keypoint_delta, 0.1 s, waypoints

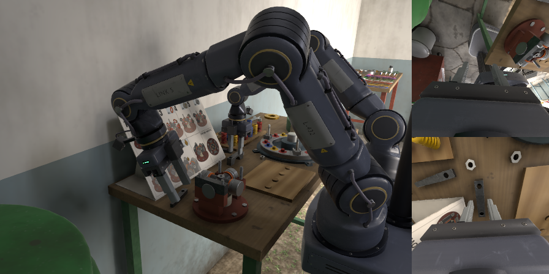R 122 475 1181, 0 100 0, 82 1 -57, 32. L -57 350 639, 40 92 3, 34 -17 93, 54. Base. Camera 1375, 0 34 94, 100 -1 0

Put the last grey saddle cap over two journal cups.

R500512500 L500500500 B501500500
